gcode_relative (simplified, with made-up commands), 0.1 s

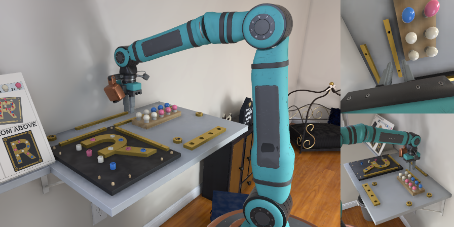R 671 -5 58, 0 1 -100, -99 15 0, 25. Camera -68 849 437, 50 -80 -33, -85 -53 1

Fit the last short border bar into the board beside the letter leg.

G91 G1 X0.1 Y-3.9 Z-4.0
